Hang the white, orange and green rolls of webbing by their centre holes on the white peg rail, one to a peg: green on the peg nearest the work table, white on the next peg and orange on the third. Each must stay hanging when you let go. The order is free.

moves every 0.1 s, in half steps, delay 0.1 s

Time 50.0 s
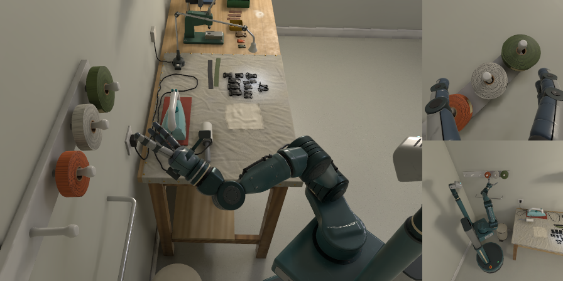C550 R467649382421457544508564576106t500432620i510567621m490567621e562676385

hold
hold
R506498501
hold
hold
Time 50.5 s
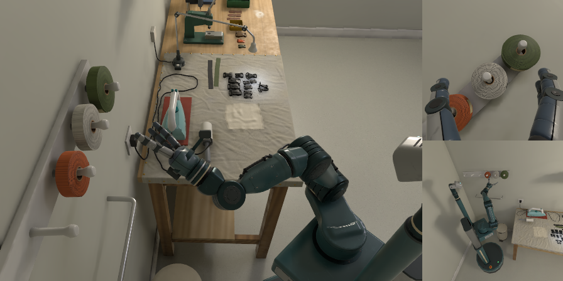C550 R467649382421457544508564576106t500432620i510567621m490567621e562676386

R504498502
hold
hold
hold
hold
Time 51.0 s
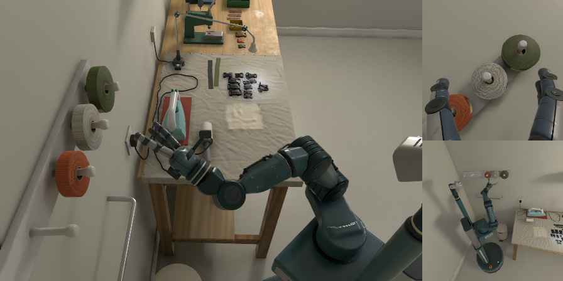C550 R467649382421457544508564576106t500432620i510567621m490567621e562676386

done
